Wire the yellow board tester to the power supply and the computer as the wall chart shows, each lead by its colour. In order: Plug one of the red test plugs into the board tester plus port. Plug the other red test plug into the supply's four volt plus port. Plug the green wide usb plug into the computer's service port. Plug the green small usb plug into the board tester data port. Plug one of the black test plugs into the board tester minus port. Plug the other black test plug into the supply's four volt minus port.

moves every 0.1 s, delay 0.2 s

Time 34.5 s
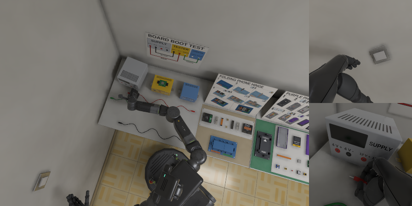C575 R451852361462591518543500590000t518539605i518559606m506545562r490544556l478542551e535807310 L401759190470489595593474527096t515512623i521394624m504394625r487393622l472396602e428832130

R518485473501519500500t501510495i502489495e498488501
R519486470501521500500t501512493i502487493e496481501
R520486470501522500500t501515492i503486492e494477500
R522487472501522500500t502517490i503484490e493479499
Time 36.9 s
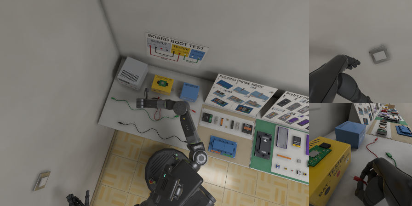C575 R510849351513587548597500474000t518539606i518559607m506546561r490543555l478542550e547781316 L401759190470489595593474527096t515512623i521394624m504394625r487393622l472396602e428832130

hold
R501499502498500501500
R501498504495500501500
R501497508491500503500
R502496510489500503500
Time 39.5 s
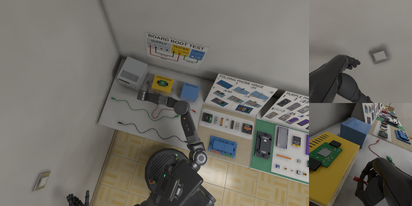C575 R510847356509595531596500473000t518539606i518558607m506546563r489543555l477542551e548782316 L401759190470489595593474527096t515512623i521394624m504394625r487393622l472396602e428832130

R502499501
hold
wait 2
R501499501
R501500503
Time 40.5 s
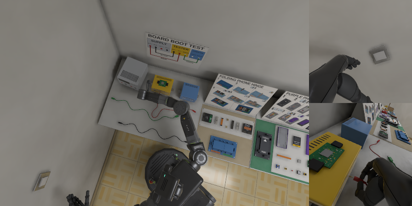C575 R510848357509595531596500473000t518538606i518559607m506546563r489543555l477542551e547782316 L401759190470489595593474527096t515512623i521394624m504394625r487393622l472396602e428832130

hold
Rt502510495i502489493r500500501l501500500
Rt502512494i503487492
Rt502515492i503485491
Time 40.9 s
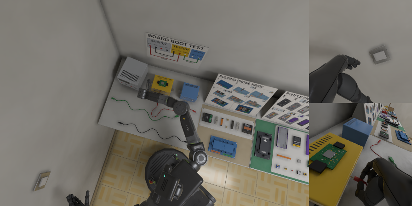C575 R511848358509595531596500473000t517539606i518559607m506546563r489543555l478542551e547783316 L401759190470489595593474527096t515512623i521394624m504394625r487393622l472396602e428832130

Rt503517490i504483489
R502499502t503520487i504481486
R503498504i505480485
R503498506500502501500
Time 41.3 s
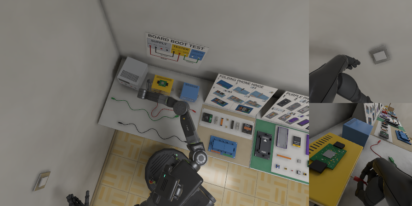C575 R511848358509595531596500473000t518539606i518559607m506546563r489543556l478542551e547783316 L401759190470489595593474527096t515512623i521394624m504394625r487393622l472396602e428832130

R502498507500506501500t504520486
R501499506500508500500
R502499505
R503499505501500500500
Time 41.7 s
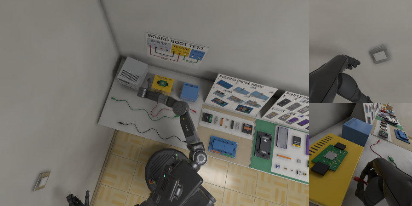C575 R510847360510595530595500468000t517539606i518559607m506546563r489543556l478542551e545784315 L401759189470489595593474527096t515512623i521394624m504394625r487393622l472396602e428832130

R505499505501494501500
R506499506500492501500
R506498506500494500500
R504498507500499500500
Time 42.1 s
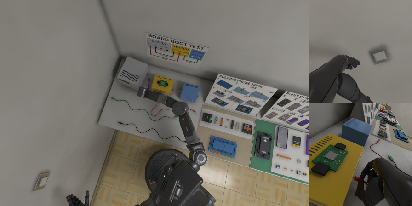C575 R511848360508595531596500472000t517539605i518559607m506546563r489543556l478542551e547783316 L401759189470489595593474527096t515512623i521394624m504394625r487393622l472396602e428832130

R503498507501506500500
R502499508501510500500
R501499508501512500500
R501499507500509500500
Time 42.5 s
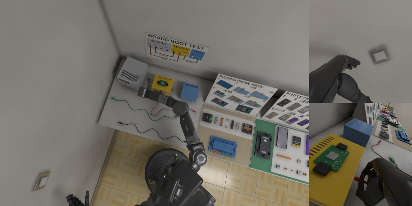C575 R511848361510595530595500468000t516539605i518559607m506546563r489543556l478542551e545784315 L401759189470489595593474527096t515512623i521394624m504394625r487393622l472396602e428832130

R503499505500503500500
R504499505500497500500
R505499506501494500500t505519488
R505498506501495500500
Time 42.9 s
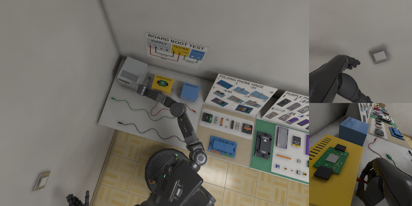C575 R511848361512595529593500463000t516540605i518559607m506546563r489543556l478542551e543785315 L401759189470489595593474527096t515512623i521394624m504394625r487393622l472396602e428832130

hold
hold
hold
R503498504500499501500
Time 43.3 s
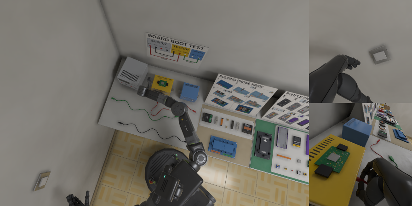C575 R511848361511595530595500467000t516540605i518559607m506546563r489543556l478542551e544785315 L401759189470489595593474527096t515512623i521394624m504394625r487393622l472396602e428832130

R503498503500497501500
R503498501500496501500
R503498500501496500500
R503498499500497500500
Rt505515491i504484489
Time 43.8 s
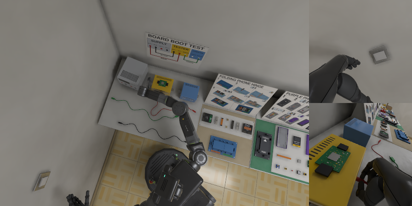C575 R511848361509595531596500471000t516539605i518559607m506546563r489543556l478542551e546783316 L401759190470489595593474527096t515512623i521394624m504394625r487393622l472396602e428832130

Rt501505498i501494497
Rt499500500i500501500
Rt499499500
Rt500498500i500502500
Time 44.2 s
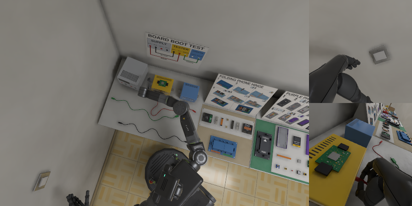C575 R511847361508595531596500473000t517539606i518559608m506546563r489543556l478542551e547783316 L401759190470489595593474527096t515512623i521394624m504394625r487393622l472396602e428832130

Rt500498500i500503500
R501500500t500493501i499505500m500499502r500499501l500499501
Rt501492501i499503500m500498506r500500503l500500503
Rm500498507r500499504l500499504
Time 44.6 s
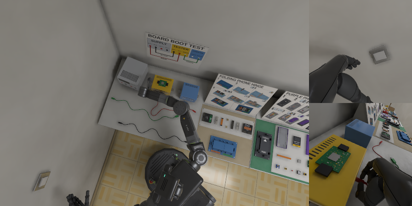C575 R512847361508595531596500473003t516536606i518562608m506546563r489543556l478542551e547783316 L401759190470489595593474527096t515512623i521394624m504394625r487393622l472396602e428832130

Rt501498499m500499507l501498506
Rt501500499m500500505r500498506
R501496498m500500504l501500502
R500493497r500498503l500500502
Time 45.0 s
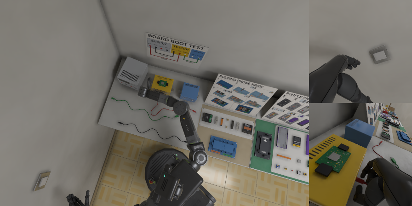C575 R512847361508595531596500473009t517529606i518564608m506543571r490542561l478540556e547783316 L401759190470489595593474527096t515512623i521394624m504394625r487393622l472396602e428832130

R500487494501500500500r500500502
R499483491502500499500
R497478485505500499500r500500501l501499501
R495476479508500498500e502481497
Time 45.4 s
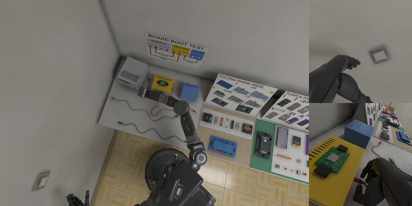C575 R511845360509595531596500473009t518530606i518564608m506543574r490540565l478540559e548781316 L401759190470489595593474527096t515512623i521394624m504394625r487393622l472396602e428832130

R494474474510500498500e499475495
R494474472510500497500e496475493
R495479476509500497500e495479493
R497484483507500498500e496486495
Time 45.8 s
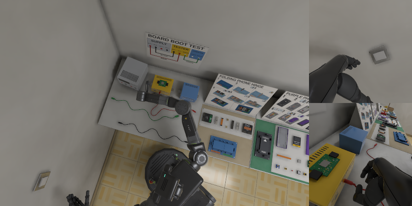C575 R509835352511590541596501473009t518530606i518564608m506543574r490540566l479539560e548772315 L401759190470489595593474527096t515512623i521394624m504394625r487393622l472396602e428832130

R499493492e497496498
R500495498
hold
hold
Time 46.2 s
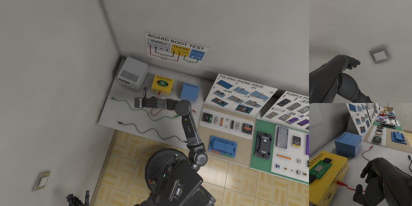C575 R508830347513587549596501474009t518530606i518564608m506543574r490540566l479539560e548769313 L401759190470489595593474527096t515512623i521394624m504394625r487393622l472396602e429832130

hold
R500498498500498500500
R499497497500495500500
R498495494500491500500
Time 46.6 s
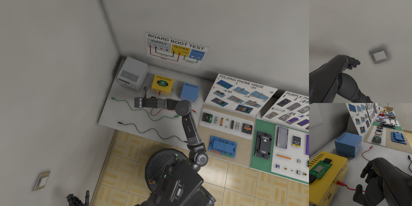C575 R508830347513587548596501474009t518530606i518564608m506543574r490540566l479539560e548769313 L401759190470489595593474527096t515512623i521394624m504394625r487393622l472396602e429833130

R496493492500488500500
R495491490500484500500
R494489489500481500500
R493489488500479500500
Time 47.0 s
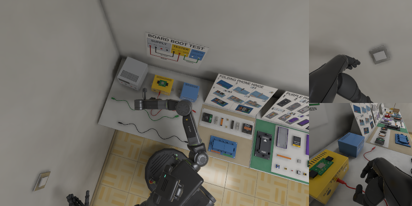C575 R506829345508587549599500484009t518530606i518564608m506543574r490540566l479539560e549767313 L401759190470489595593474527096t515512623i521394624m504394625r487393622l472396602e429833130

R493489487500479500500
R493489488500479500500
R493489488500479500500
R493489488500479500500
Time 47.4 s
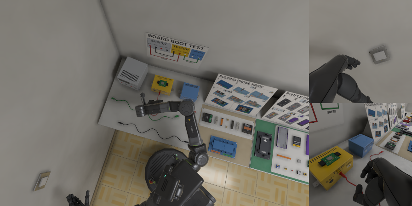C575 R502824340493586550599500513009t518530606i518564608m506543574r490540566l479539560e554762313 L401759190470489595593474527096t515512623i521394624m504394625r487393622l472396602e429833130

R493489488500480500500
R492488488500479501500
R493489489499479500500
R493489489500479500500e514490497
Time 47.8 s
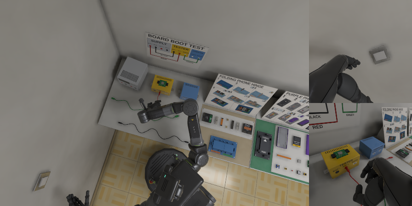C575 R499820335480586546592500540009t518530606i518564608m506543574r490540566l479539560e558758312 L401759190470489595593474527096t515512623i521394624m504394625r487393622l472396602e429833130

R493489489500479500500
R493489488500480500500
R493488489500479500500
R493489489500479500500
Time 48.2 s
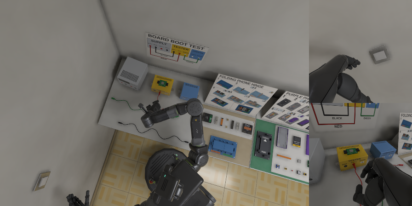C575 R495817330468587538577500564009t518530606i518564608m506543574r490540566l479539560e564755311 L401759190470489595593474527096t515512623i521394624m504394625r487393622l472396602e428832130

R492489489500479501500
R492489489500479501500
R492489489500479500500
R492489489500479500500
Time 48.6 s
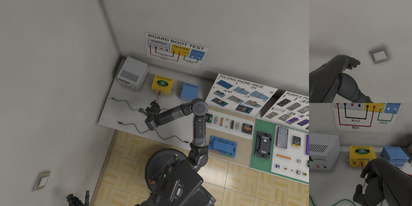C575 R491813325458587528556500583009t518530606i518564608m506543574r490540566l479539560e571754311 L401759190470489595593474527096t515512623i521394624m504394625r487393622l472396602e428832130

R492489489500479500500
R492488489500479500500e518500499
R492489489500479500500e517500499
R492489489499479500500
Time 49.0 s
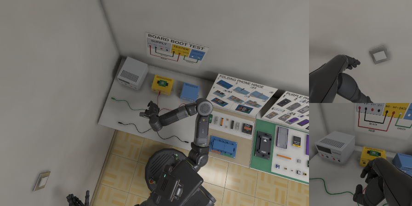C575 R487809321453587515530500595009t518530606i518564608m506543574r490540566l479539560e577755312 L401759190470489595593474527096t515512623i521394624m504394625r487393622l472396602e428832130

R491489490499479501500
R492489490500479501500
R491489490500480501500
R492490490500482500500
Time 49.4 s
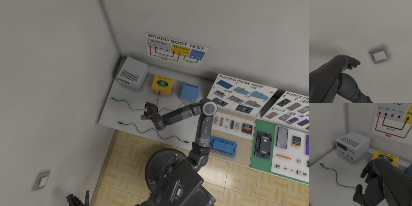C575 R484805316450587501503500600009t518530606i518564608m506543574r490540566l479539560e583756312 L401759190470489595593474527096t515512623i521394624m504394625r487393622l472396602e428832130

R493491492500484500500
R496494494500488500500
R498495497500492500500
R499497498
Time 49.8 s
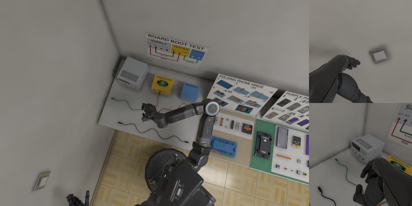C575 R480801312452587490479500598009t518530606i518564608m506543574r490540566l479539560e586758312 L401759190470489595593474527096t515512623i521394624m504394625r487393622l472396602e428832130

hold
hold
hold
hold
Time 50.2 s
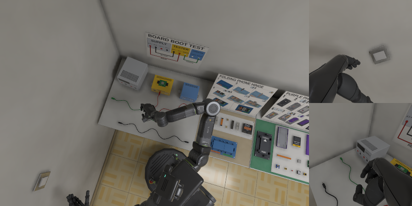C575 R480801311452587487475500597009t518530606i518564608m506543574r490540566l479539560e586758312 L401759190470489595593474527096t515512623i521394624m504394625r487393622l472396602e428832130

L501498500500500501500
L501496502499500503500
L500492504499500505500
L500488506498500509500
L500485507497500512500
L501482509496500515500e496496503
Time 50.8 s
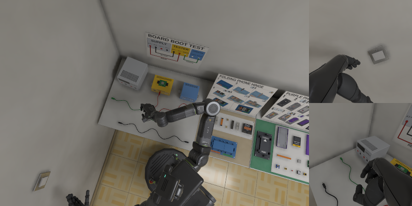C575 R480801311452587487475500597009t518530606i518564608m506543574r490540566l479539560e586758312 L401757191470489595594479527096t515512623i521394624m504394625r487393622l472396602e428832130

L501478511495500519500e495496504
L502476514494499522500e495495504
L503474516493498525500e495494503
L506472517492497529500e495493503
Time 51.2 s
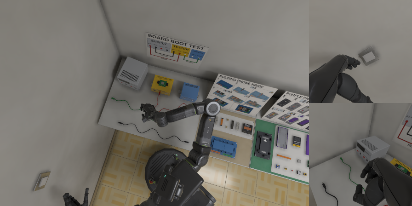C575 R480801311452587487475500597009t518530606i518564608m506543574r490540566l479539560e586758312 L401750195473489596596501528096t515512623i521394624m504394625r487393622l472396602e426829131

L508470519491496532500e494493503
L511470521490495536500e494492503
Re501498499 L515471522489493538500e494491503
L519473524488491542500e494491503
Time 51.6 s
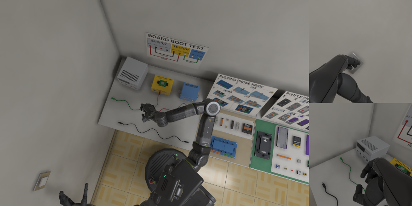C575 R480801311452587487475500597009t518530606i518564608m506543574r490540566l479539560e586758312 L402740202473490596587541529096t515512623i521394624m504394625r487393622l472396602e424826131

L523475526487490545500e494490503
L527479529487488548500
L532483530487487551500
L536488531487485554500
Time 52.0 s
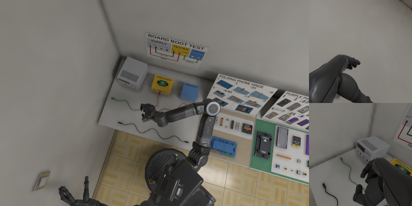C575 R480801311452587487475500597009t518530606i518564608m506543574r490540566l479539560e586758312 L409730211467490594547584526096t515512623i521394624m504394625r487393622l472396602e422822132

L540494531488484557500
L543500531489483560500
L545506530491483563500
L547511527493483565500
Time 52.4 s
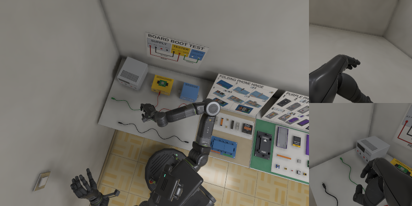C575 R480801311452587487475500597009t518530606i518564608m506543574r490540566l479539560e586758312 L422726223459479589475596511096t515512623i521394624m504394625r487393622l472396602e419816132

L548517525496483568500
L547523522498484571500
L544528519501484575500e495482504
L538532516503485578500e495479503
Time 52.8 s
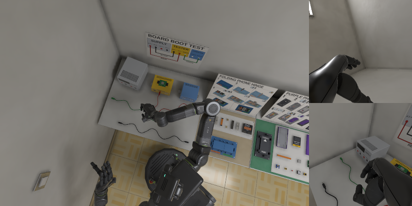C575 R480801311452587487475500597009t518530606i518564608m506543574r490540566l479539560e586758312 L440730234468453582410542489096t515512623i521394624m504394625r487393622l472396602e417810134

L532535512505487579500e495479503
L524538510506490579500e495479504
L515538507506493576500e496480504
L506536504506496573500e497480504
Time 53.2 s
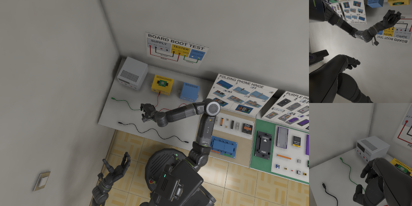C575 R480801311452587487475500597009t518530606i518564608m506543574r490540566l479539560e586758312 L455742240512438577421447469096t515512623i521394624m504394625r487393622l472396602e415803135

L499534502504499569500e497481504
L491532500502501566500e498480504
L485529497499502562500e498482503
L479526495497502559500e499482503
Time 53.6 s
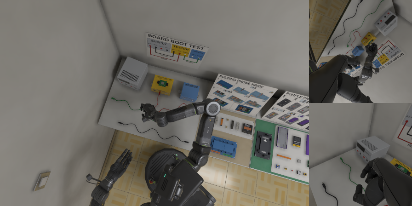C575 R480801311452587487475500597009t518530606i518564608m506543574r490540566l479539560e586758312 L458758242558468575499408462096t515512623i521394624m504394625r487393622l472396602e414796136

L476522492495503554500e499485503
L473517490493503550500e500484502
L471514488490503546500e499487502
L470509486489502541500e500487502
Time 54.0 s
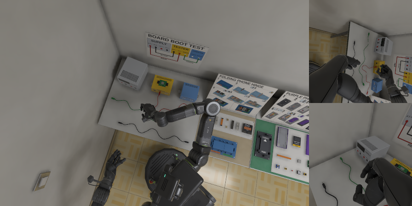C575 R480801311452587487475500597009t518530606i518564608m506543574r490540566l479539560e586758312 L450770239565521573562431464096t515512623i521394624m504394625r487393622l472396602e414790137

L471506485488502536500e500489501
L473503484488501532500e501488500
L475501484488500528500
L478499485489500524500
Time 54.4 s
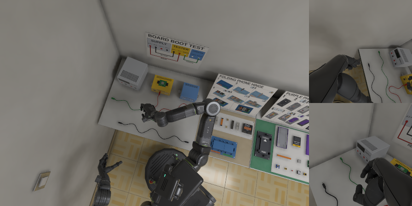C575 R480801311452587487475500597009t518530606i518564608m506543574r490540566l479539560e586758312 L437776234545562564589467470096t515512623i521394624m504394625r487393622l472396602e414785137

L481498486490500520500
L485497487491499516500
L489497489493499512500
L493497492495499508500
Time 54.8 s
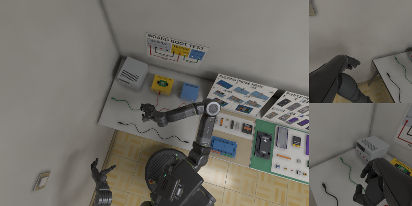C575 R480801311452587487475500597009t518530606i518564608m506543574r490540566l479539560e586758312 L427776228523581554596491473096t515512623i521394624m504394625r487393622l472396602e415782137

L496497495497500505500
L498498497
hold
hold
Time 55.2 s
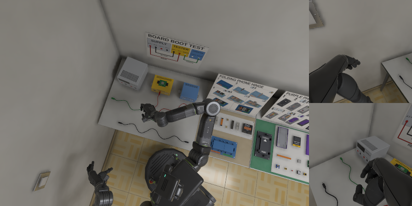C575 R480801311452587487475500597009t518530606i518564608m506543574r490540566l479539560e586758312 L424776225514586548596500474096t515512623i521394624m504394625r487393622l472396602e415781137

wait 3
L502498499
hold
L502498499
hold
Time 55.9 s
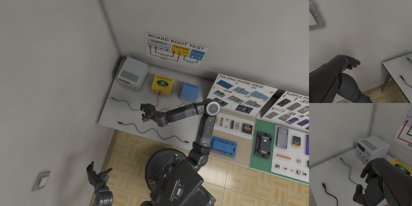C575 R480801311452587487475500597009t518530606i518564608m506543574r490540566l479539560e586758312 L424776224514586548596500474096t515512623i521394624m504394625r487393622l472396602e415781137

hold
B500500499
B500499494
B499499485
B498498475
B498497465
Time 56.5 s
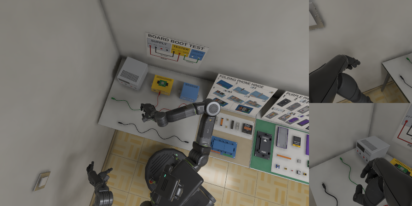C575 R481801312452587488476500597009t518530606i518564608m506543574r490540566l479539560e589758311 L424776226514586548596500473096t515512623i521394624m504394625r487393622l472396602e414781139

L502498499 B497496456
B497496448
B496496440
B496495434
